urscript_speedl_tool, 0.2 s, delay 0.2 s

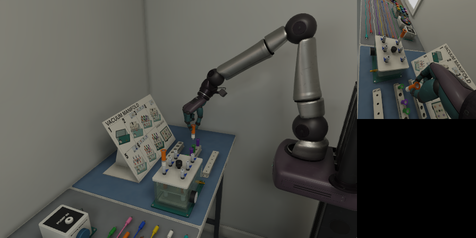R 57 431 923, -1 100 0, -91 -1 -40, 3, tips 15 32 124, 16 56 125, 6 44 64, -10 42 57, -21 41 51. Base. Camera 643, 0 39 92, 100 1 0

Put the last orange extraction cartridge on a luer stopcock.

speedl(in_tool([0.178, 0.139, -0.023, 0.00, 0.04, -0.14]), a=5)
rq_move(255)
set_thumb([0.000, 0.000, 0.000])
set_index([0.000, 0.000, 0.000])
set_middle([0.000, 0.005, -0.003])
set_ring([0.000, 0.000, 0.000])
set_little([0.000, 0.000, 0.000])
set_base([0.000, 0.000, 0.00])
